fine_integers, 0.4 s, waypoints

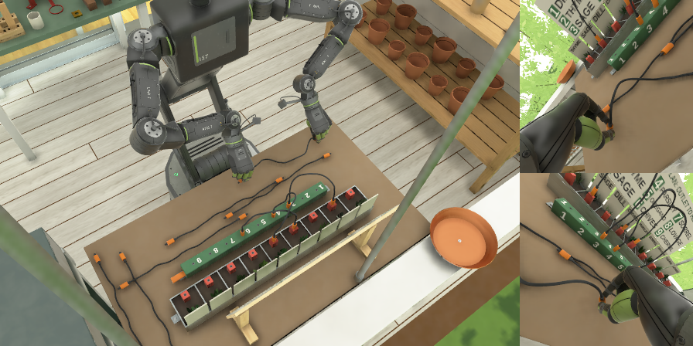R 432 -99 849, 3 -13 -99, 100 -6 4, 1, tips 15 35 124, 16 58 126, 7 45 63, -10 44 55, -22 42 50. L 432 230 841, 8 13 -99, -99 12 -6, 2, tips 15 -35 124, 16 -58 126, 7 -45 63, -10 -42 56, -22 -42 51. Base. Camera 1141 -536 2206, -43 31 -85, 55 83 3
43231,-9894,84932,21979,20723,-996,121,1532,3542,12413,1584,5844,12588,678,4481,6270,-997,4354,5549,-2180,4207,5039,43219,23002,84056,-19891,22433,653,162,1484,-3528,12442,1564,-5837,12606,683,-4543,6274,-1021,-4240,5626,-2189,-4174,5089,0,0,0

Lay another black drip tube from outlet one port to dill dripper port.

43422,-8713,84490,23441,20914,1737,0,1688,4870,11997,1793,4494,12142,674,4488,6270,-1009,4368,5536,-2211,4203,5014,43497,21158,83823,-22563,21709,-1881,0,1671,-4920,12008,1804,-4385,12099,681,-4546,6248,-1057,-4189,5609,-2149,-4174,5076,3,0,-1
